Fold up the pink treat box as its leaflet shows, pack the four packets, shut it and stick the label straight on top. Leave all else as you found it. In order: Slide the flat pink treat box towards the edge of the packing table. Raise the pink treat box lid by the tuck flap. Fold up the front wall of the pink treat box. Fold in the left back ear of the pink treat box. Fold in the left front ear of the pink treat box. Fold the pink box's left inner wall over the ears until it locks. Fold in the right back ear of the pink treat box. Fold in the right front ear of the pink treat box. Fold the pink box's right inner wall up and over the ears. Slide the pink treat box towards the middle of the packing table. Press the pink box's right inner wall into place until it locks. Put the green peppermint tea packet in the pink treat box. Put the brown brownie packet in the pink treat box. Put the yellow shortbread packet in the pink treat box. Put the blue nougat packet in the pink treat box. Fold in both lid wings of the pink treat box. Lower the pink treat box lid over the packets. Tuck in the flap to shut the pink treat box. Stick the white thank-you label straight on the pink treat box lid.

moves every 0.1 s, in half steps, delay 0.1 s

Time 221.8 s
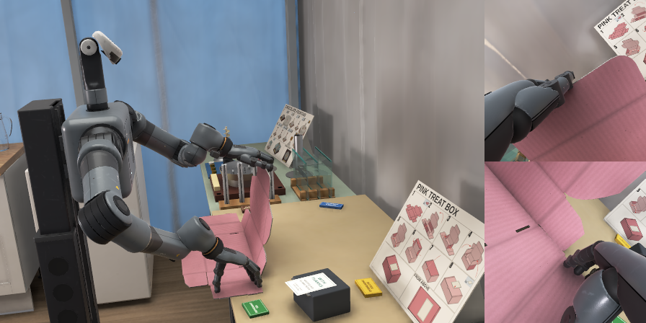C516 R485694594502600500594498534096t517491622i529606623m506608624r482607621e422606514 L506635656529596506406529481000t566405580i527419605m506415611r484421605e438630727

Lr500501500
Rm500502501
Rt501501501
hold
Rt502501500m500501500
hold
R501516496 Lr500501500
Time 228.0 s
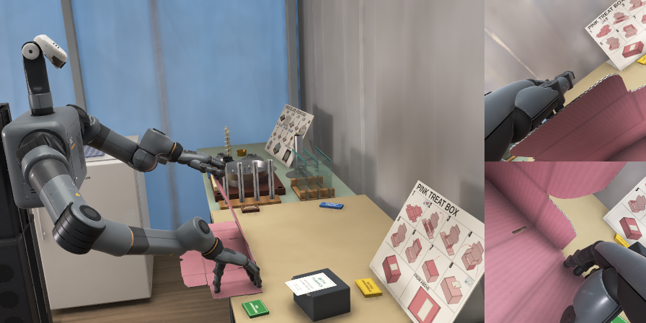C516 R484694594501600501594498534096t518492623i529606623m506607625r482607621e405615521 L466635650529596506406529482000t566405580i527419605m506415611r484421605e398629721

hold
R501514498 B499500500
hold
hold
R497516497
R497518497
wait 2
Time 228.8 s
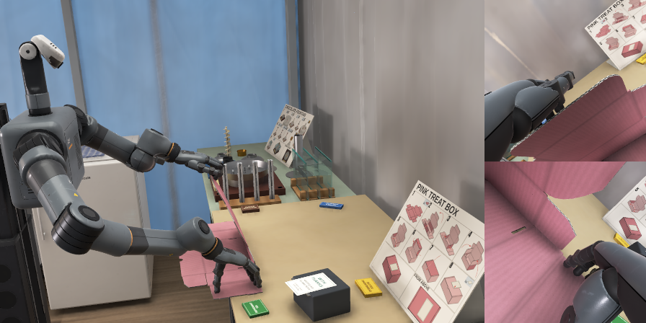C516 R484694594502600501594498534096t517492622i529606623m506606625r482607621e404615522 L465635650529596506406529482000t566405580i527419605m506415611r484421605e398629721

hold
Rm500499501
hold
L503504499
L502522494500494494500
Rm500499501 L497542486502488488500r500500501
L474556479502488488500
L450564475501490492500
Rm500500501 L437570474501490496500r500501500e477530487
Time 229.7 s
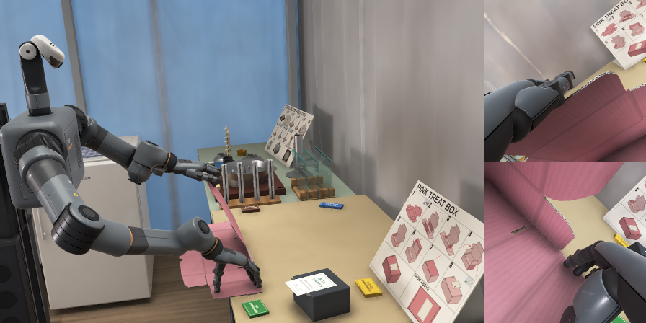C516 R484694594502600501594498534096t517492622i529606623m506606625r482607621e404615521 L461644647535593510410537475000t566405580i527419605m506415611r484421606e394635718

L434574476501492498500
L442570478500494500500
L456562481499496502500r500501499
L478540490
L497512497
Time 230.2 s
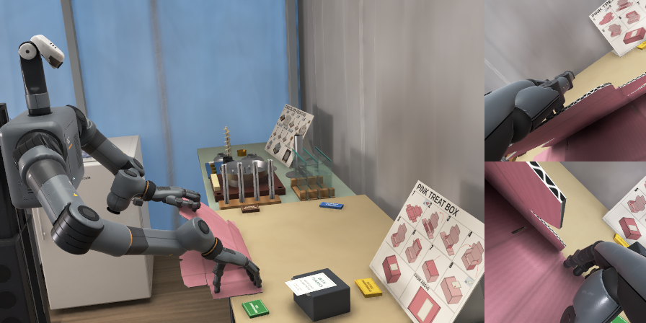C516 R484694594502600501594498534096t517492622i529606623m506607625r482607621e404615522 L447661641536592512413538470000t566405580i527419605m506415611r484421606e388641715

L519480505
Rm500501500 L538454512502504501500e524478511
L555438518500506500500e530468516
L570430524499506502500e530466516
L580434526499506504500e531466514
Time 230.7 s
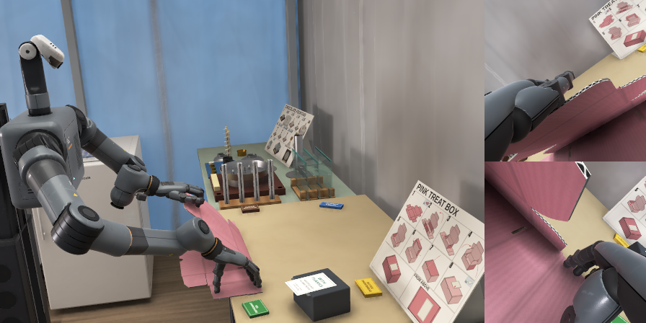C516 R484694594502600501594498534096t517492622i529606623m506607625r482607621e404615522 L452654643536592512412538472000t566405580i527419605m506415611r484421605e392638716

Rt502500500 L587442524498506506500e531464509
Rm500501500 L596456523500506506500e530464507
L602468523500506506500e531466503
L605476522498506506500e530468499
L605478522499506504500e530466494
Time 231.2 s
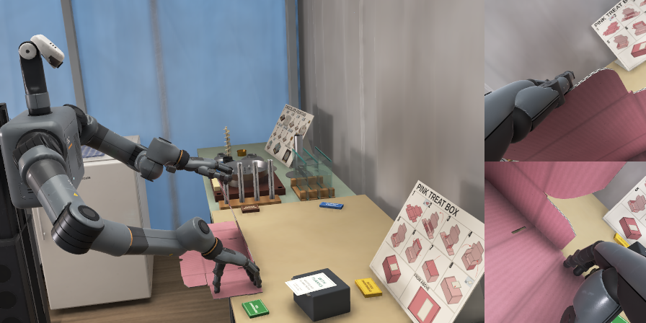C516 R484694594502600501594498534096t517492622i529606623m506607625r482607621e404615522 L476639650532594509408533477000t566405580i527419605m506415611r484422605e400628718

L603474521499506504500r500499500e531464490
L598470524499506504500e532462488
L574466524
L549466523
L525478514
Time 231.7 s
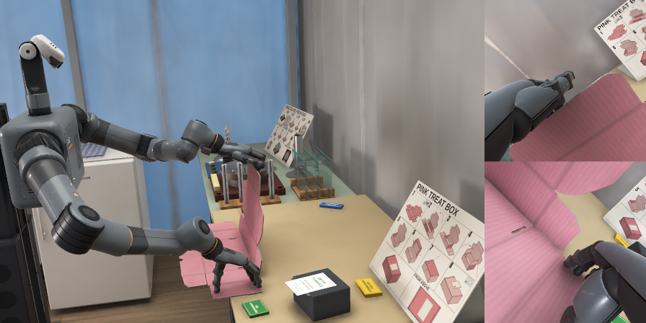C516 R484694594502600501594498534096t518492622i529606623m506606624r482607621e404615522 L501631656528596506406529481000t566405580i527419605m506415611r484421605e409619716

Rm500502500
hold
hold
hold
hold
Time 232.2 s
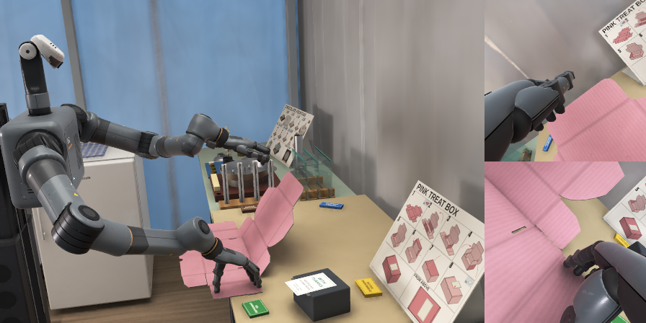C516 R484694594501600501594498534096t518492622i529606623m506607624r482607621e404615522 L503628658529596506406529481000t566405580i527419605m506415611r484421605e410617716

L506504500
hold
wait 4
Rm500502501
Lt507509505i500497506m500499501r500500501
Lt512537524i501490516m500496504r500499503
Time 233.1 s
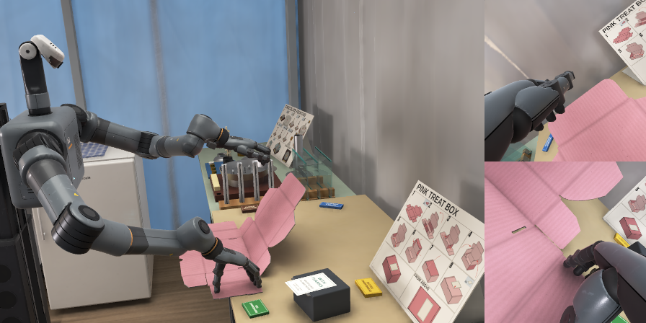C516 R484694594501600501594498534096t518492622i529606623m506607625r482607621e404615522 L504628658529596506406530481000t567405580i527419605m506415611r484421605e410617716

R499518497 Lt495568539i501481517m500486510r499488512
Lt457587537i502477509m500484511r498479514
Lt446570520i501491504m500485508r498480510
Rm500503500 Lt456541503r499486503
Lt479519496i500501500m500496501
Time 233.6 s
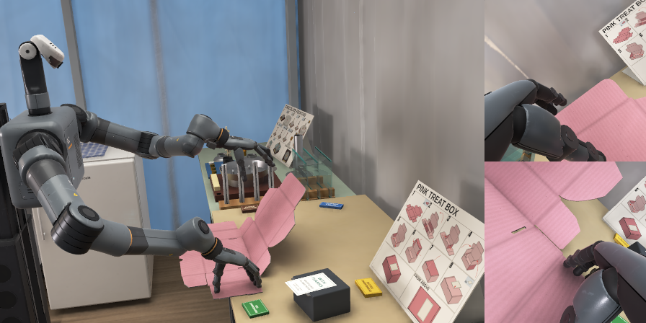C516 R484694594502600501594498534096t518492622i529606623m506607625r482607621e404615522 L504628658529596506406530481093t527505625i529396624m506394624r482396621e410617716

Lt490508497r500497500
Rm500503499
hold
hold
hold
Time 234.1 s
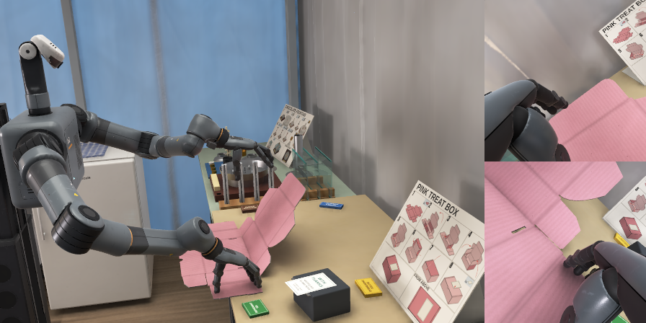C516 R484694594501600501594498534096t518492622i529606623m506608625r482607621e404615522 L504628658529596506406530481096t517513622i529398625m506393625r482393621e410617716

hold
hold
hold
hold
hold
hold
Rm500501501
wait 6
Rm500501500
hold
hold
Rt501501500
hold
hold
hold
Rm500500501
R499514497t501505502i500496502m500495501r500496500 L500504500t500499501i500497499m500502500r500502500
R498498499499500502500t501503502i500498501m500497501r500498500 L483514500501502498500
R499480504499496502500t501503501m500496500 L463526503500504494500
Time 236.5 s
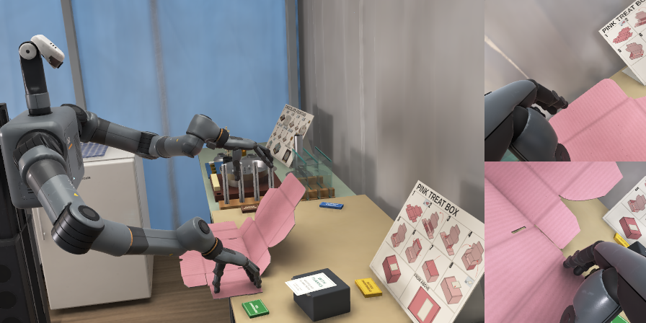C516 R484694594501600501594499534096t518493623i529604624m506608625r482604621e404615522 L503628658529595506406530481096t517512622i529398625m506394625r482394621e409617716

R500472522500484500500 L437538504500506487500
R499472542501470498500t499495499m500500499 L416546507502506484500e437540549
R497476561500458500500m500501500 L406552506502506484500e429536553
R498476568500452500500t499495499 L408554506500508483500e424534549
R499478570500450500500 L409556504500508483500e419532545
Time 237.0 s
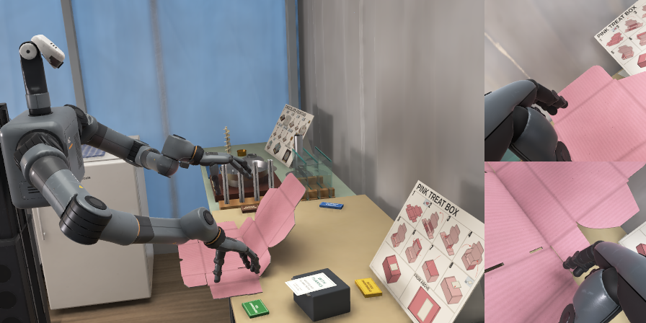C516 R484688606501600501579499561096t518490623i529604624m506605625r482605621e411608524 L481641659544590505411544487096t517512622i529397625m506395625r482395621e391628729

R499478572502448501500 L409556504502508484500e419526540
R499476572503448499500 L408556506502508484500e418518536
R499478570501448498500 L408556506502508484500e419512534
R499480570500448500500 L408556506501508485500e420508530
R499480570500450500500 L409556504501508485500e424502527
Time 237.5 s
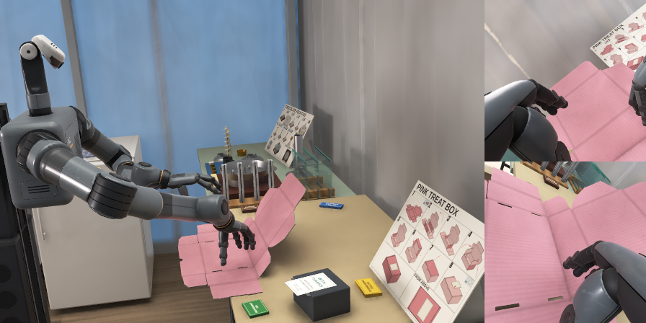C516 R483683623501600501545498589096t517489622i529604624m506605625r482605621e423600532 L459654660557582503418557494096t517512622i529397625m506395625r482395621e373633738

R498480568500452500500 L411556505502508484500e427496524
R498486563500454500500 L409556504500508483500e433492520
R496512552500462500500 L411560503500508483500e444494513
R497540537500472500500 L418566503501506485500e455498507
R499562519500484500500 L428576499502506488500e467508496
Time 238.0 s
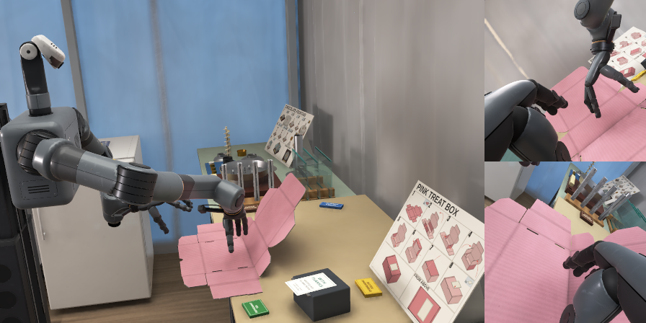C516 R482682640499600502505498600096t517489622i529604624m506605625r482605621e433599548 L435669661569572499428569500096t517512622i529397625m506395625r482395621e354632743

R500570504 L438584494502506490500e478518485
R501558498 L451592488500504494500e486530474
R499538497 L465596485500502496500e494538466
R500518500 L475598482e501542458
L484598481
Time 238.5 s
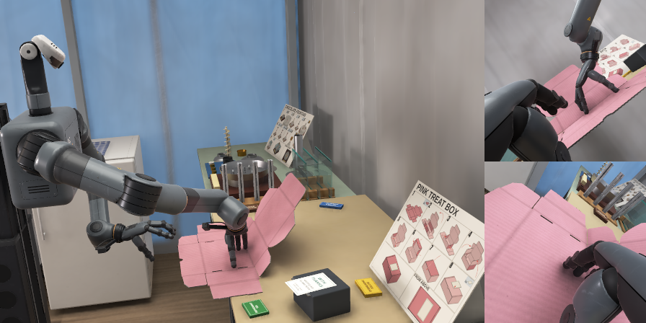C516 R482695641500600503501497600096t517488622i529604624m506605624r482605621e433608555 L421693659575567497433575503096t517512622i529397625m506395625r482395621e348638738

L491596479
Rm500501500 L498590482
R499510497t499501500 L516570491
L534548500
L545528504
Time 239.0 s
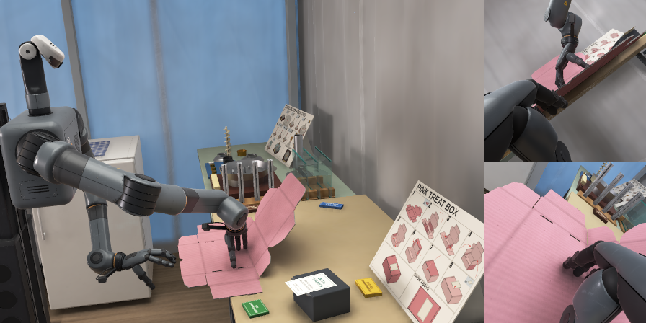C516 R482695641500600503501497600096t517488622i529604624m506605624r482605621e433608555 L421716655575566497434575502096t517512622i529397625m506395625r482395621e350649725

Rt500502501m500501501 L547514507
L530506507
Rt500502500
hold
hold
